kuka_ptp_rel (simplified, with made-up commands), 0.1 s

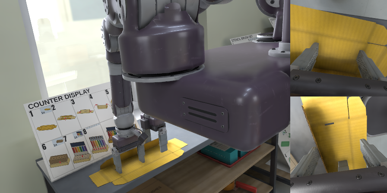R joints -17 74 25 62 3 20 -75, 458 -65 48, -3 1 -100, -100 3 3, 94. L joints -18 83 21 58 0 18 17, 460 55 14, 0 0 -100, 3 100 0, 88. Torso joints 846. Base. Camera -239 431 502, 79 -54 -29, -59 -80 -11

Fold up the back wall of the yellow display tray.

R: PTP_REL {A1 -0.18, A2 0.31, A3 0.24, A4 -0.02, A5 0.12, A6 -0.54, A7 0.06}
L: GRIP(88.0)
